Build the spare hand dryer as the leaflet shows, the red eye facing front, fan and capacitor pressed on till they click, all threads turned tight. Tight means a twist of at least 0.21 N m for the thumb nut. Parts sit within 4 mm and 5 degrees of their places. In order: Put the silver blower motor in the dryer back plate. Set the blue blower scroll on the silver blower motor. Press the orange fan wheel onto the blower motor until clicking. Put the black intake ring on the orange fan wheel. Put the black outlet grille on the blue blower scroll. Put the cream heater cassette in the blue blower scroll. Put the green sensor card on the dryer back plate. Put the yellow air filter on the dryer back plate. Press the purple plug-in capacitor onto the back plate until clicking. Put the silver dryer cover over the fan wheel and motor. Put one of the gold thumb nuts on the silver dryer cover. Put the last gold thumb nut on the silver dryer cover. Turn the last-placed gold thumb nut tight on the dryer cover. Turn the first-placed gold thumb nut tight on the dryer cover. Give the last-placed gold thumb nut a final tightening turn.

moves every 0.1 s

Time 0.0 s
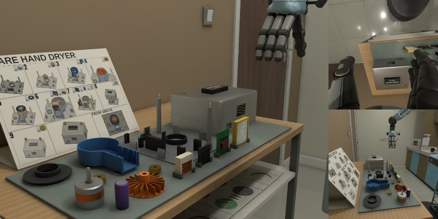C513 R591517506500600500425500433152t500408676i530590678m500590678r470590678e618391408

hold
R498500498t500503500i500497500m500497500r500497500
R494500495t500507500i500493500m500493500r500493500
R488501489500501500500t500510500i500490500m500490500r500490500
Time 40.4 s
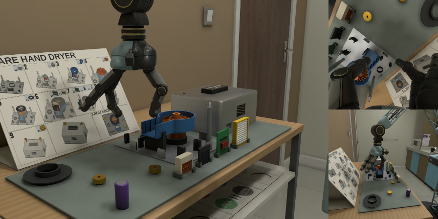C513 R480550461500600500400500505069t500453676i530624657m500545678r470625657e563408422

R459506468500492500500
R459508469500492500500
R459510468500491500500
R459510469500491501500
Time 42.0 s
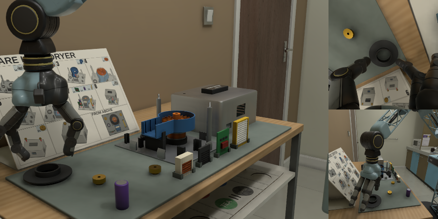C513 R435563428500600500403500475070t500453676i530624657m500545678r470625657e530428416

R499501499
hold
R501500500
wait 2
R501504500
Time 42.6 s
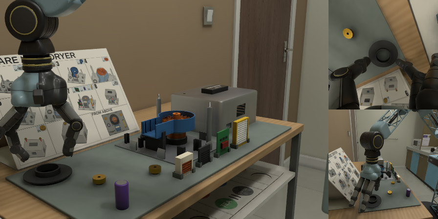C513 R435563428501600500403501474070t500453676i530624657m500545678r470625657e530429416

R501509500
R501516501
R500520501500501500500
R500517501
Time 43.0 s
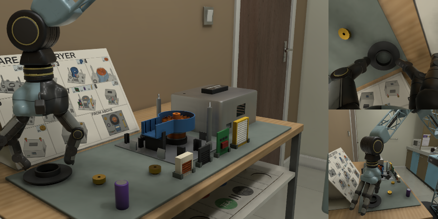C513 R435570428501600500403501474070t500453676i530624657m500545678r470625657e528432417

R500511500
hold
Rm500501500
R501503500
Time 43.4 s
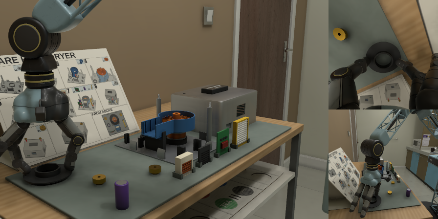C513 R435572428500600500403500475070t500453676i530624657m500545678r470625657e527432417

hold
Rt500502500m500499501
Rt500505500m500495501
hold
Rt500501500
hold
Rm500495500
hold
Rm500495500
hold
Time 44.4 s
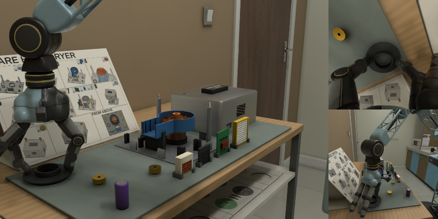C513 R435572428499600500403499475066t500454676i530624657m500543678r470625657e528432417

Rm500495500
hold
R501503500500500499500m500495500
hold
hold
Rm500495501
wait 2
Rm500495500
Rm500495500
Rm500495500
hold
Rm500495500
hold
Rm500495500
hold
Rt500503500m500497500
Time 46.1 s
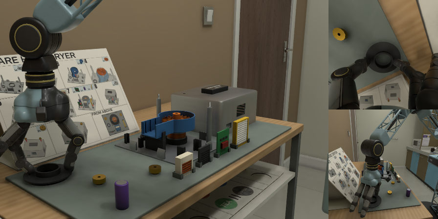C513 R435572428499600500403499475061t500454676i530624657m500537678r470625657e528432418

Rt500507499i500496504m500490498r500495504
Rt500512498i500493506m500483496r500493506
R500502500t500513498i500493506m500482496r500493506
R501498500i500492506r500492506
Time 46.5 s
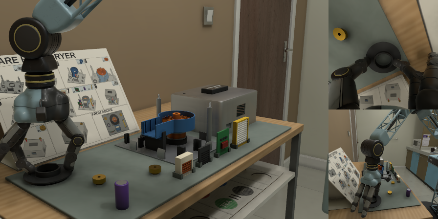C513 R435572428500600500403500474059t500454676i530618663m500536677r470618663e527433418

R502492501i500492506r500492506
R509485507500502500500i500492506r500492506
R517480513500504500500i500492505r500492505
R527477521500506500500i500492505r500492505
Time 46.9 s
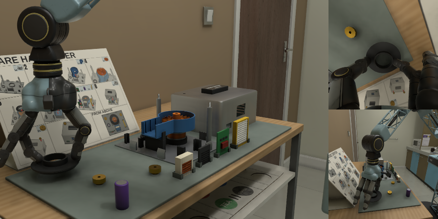C513 R439567431500600500403500477059t500454676i530609669m500536677r470609669e532428418

R535478527500507500500i500494504r500492505
R539478530499508499500i500494504r500492504
R540478531499508499500
R540478531500508499500i500499500r500496502
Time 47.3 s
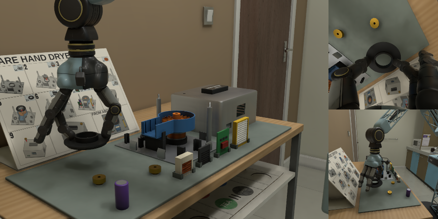C513 R457556444500600500401500490059t500454676i530601674m500536677r470599675e545418420

R541479531500508500500r500496502
R541480532500508500500
R541483533500508499500i500497501
R542488532500509499500
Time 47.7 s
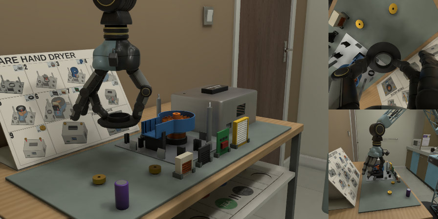C513 R475548458500600500400500502059t500454676i530600674m500536677r470596676e558410420

R543494533499509499500i500495502r500499500
R544497534499509499500i500495502e525494509
R543498534500509500500e524494509
R542499532500509500500e522495507
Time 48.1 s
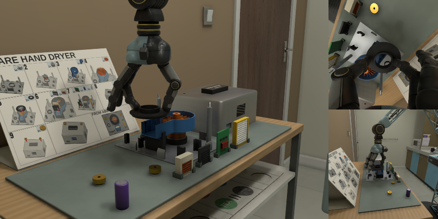C513 R493547472499600499401499515059t500454676i530595676m500536677r470595676e569406423

R541498531500508499500
R535499528500507499500
R528500522500506499500
R519502514500504499500
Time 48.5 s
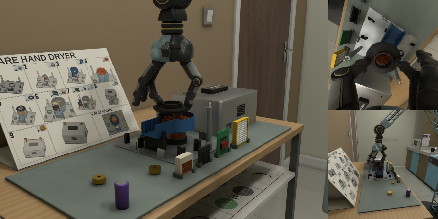C513 R506547482500600499403500524059t500454676i530595676m500536677r470595676e576405425

R510502507
R505502503500501500500
R502501502
hold
